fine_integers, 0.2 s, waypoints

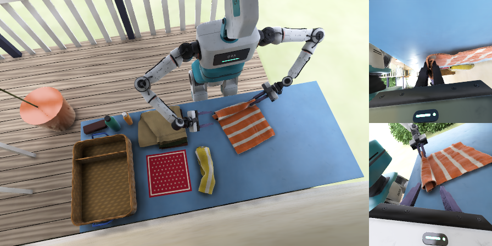R 366 -155 66, -17 85 -50, 89 -8 -44, 64. L 304 153 27, 14 -86 -50, 99 16 0, 13. Base. Camera 850 -400 1296, -37 6 -93, 22 98 -3
36581,-15477,6565,-17440,-12316,-4989,6442,30417,15343,2723,14298,16805,-8265,1323,0,0,0

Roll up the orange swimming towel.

36621,-15467,6533,-13999,-17105,-8007,6442,30424,15374,2697,14319,16832,-8241,862,-2,-6,-3
